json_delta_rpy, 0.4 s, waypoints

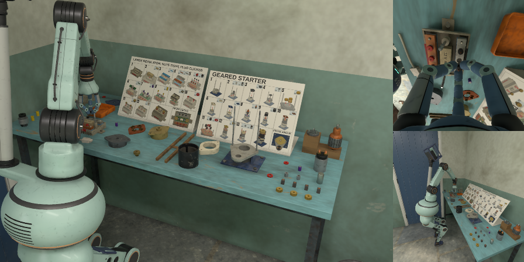R 370 229 79, -1 0 -100, 92 -40 -1, 8, tips 0 -11 146, 11 6 146, -11 6 146. Base. Camera -902 -898 783, 81 38 -44, 43 -90 1

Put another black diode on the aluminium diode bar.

{"arm": {"position": {"x": 0.9, "y": -1.8, "z": -18.0}, "rotation": {"roll": -0.2, "pitch": -0.4, "yaw": 0.1}, "grip": 0.00, "thumb": {"thumb_x": 0.0, "thumb_y": 7.7, "thumb_z": -4.3}, "index": {"index_x": -10.0, "index_y": -4.9, "index_z": -5.1}, "middle": {"middle_x": 9.9, "middle_y": -5.4, "middle_z": -5.1}}, "base": {"forward": 0.1, "left": 0.2, "turn_left": 0.0}}
